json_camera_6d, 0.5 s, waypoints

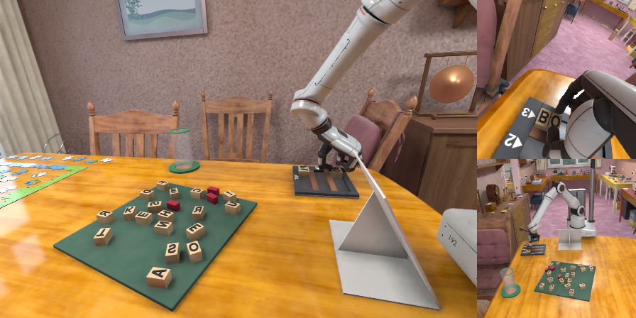R 358 46 844, 5 84 54, 98 7 -20, 16, tips 24 40 155, 25 91 157, 9 65 89, -15 61 79, -31 60 72. Base. Camera 376, -4 -94 -35
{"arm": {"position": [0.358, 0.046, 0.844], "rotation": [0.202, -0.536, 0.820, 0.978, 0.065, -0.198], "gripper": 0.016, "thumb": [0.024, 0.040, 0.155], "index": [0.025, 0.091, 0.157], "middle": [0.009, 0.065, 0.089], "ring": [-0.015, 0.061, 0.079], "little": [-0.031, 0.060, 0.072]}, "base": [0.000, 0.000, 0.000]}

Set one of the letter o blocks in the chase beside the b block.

{"arm": {"position": [0.358, 0.048, 0.846], "rotation": [0.201, -0.538, 0.819, 0.978, 0.060, -0.201], "gripper": 0.001, "thumb": [0.024, 0.044, 0.154], "index": [0.025, 0.087, 0.156], "middle": [0.009, 0.064, 0.090], "ring": [-0.015, 0.061, 0.079], "little": [-0.030, 0.059, 0.072]}, "base": [0.001, 0.000, 0.000]}
